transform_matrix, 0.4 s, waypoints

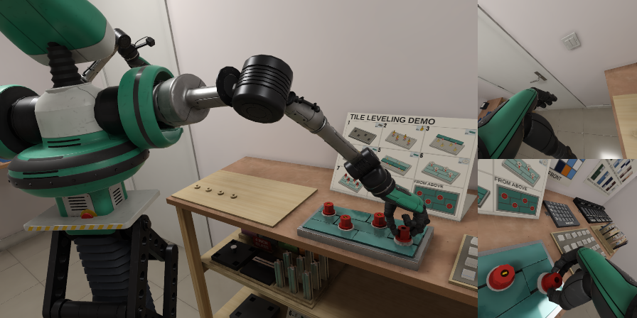R 65 -772 919, 0 1 -100, 9 -100 -1, 25, tips 15 27 125, 23 67 125, 6 67 125, -10 40 66, -21 39 59. L 548 61 1295, 0 0 -100, -100 0 0, 96, tips 15 12 123, 21 -106 124, 4 -106 125, -13 -107 122, -28 -104 102. Base. Camera -705 -555 1412, 92 21 -33, 18 -97 -13
right matrix: 0.996 0.085 0.000 0.065 0.085 -0.996 0.008 -0.772 0.000 -0.008 -1.000 0.919; gripper: 0.025; thumb: 0.015 0.027 0.125; index: 0.023 0.067 0.125; middle: 0.006 0.067 0.125; ring: -0.010 0.040 0.066; little: -0.021 0.039 0.059
left matrix: 0.000 -1.000 -0.001 0.548 -1.000 0.000 -0.001 0.061 0.001 0.001 -1.000 1.295; gripper: 0.096; thumb: 0.015 0.012 0.123; index: 0.021 -0.106 0.124; middle: 0.004 -0.106 0.125; ring: -0.013 -0.107 0.122; little: -0.028 -0.104 0.102
base: 0.000 0.000 0.000

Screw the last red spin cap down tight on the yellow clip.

right matrix: 0.994 0.109 0.003 0.065 0.109 -0.994 0.003 -0.773 0.004 -0.002 -1.000 0.918; gripper: 0.007; thumb: 0.016 0.040 0.121; index: 0.023 0.062 0.124; middle: 0.006 0.061 0.123; ring: -0.010 0.040 0.064; little: -0.021 0.039 0.057
left matrix: 0.000 -1.000 -0.001 0.548 -1.000 0.000 0.000 0.061 0.000 0.001 -1.000 1.295
